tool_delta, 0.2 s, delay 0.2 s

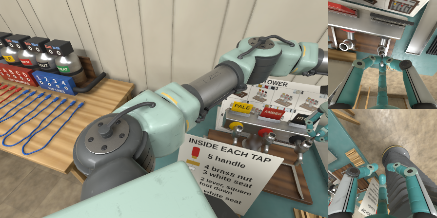R 441 297 -173, 0 100 0, -97 0 -26, 24, tips 0 -20 147, 17 10 147, -17 10 146. L 493 413 303, 1 100 -2, 92 0 40, 3, tips 0 9 147, 9 -5 146, -8 -4 147. Base. Head 67 44. Camera 668, 0 70 72, 100 0 0

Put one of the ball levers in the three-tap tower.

R500500500500500500499t500500500i499500500m500500500 L501499502500500500497t500494497i493504496m508505495 B500500500 E499500
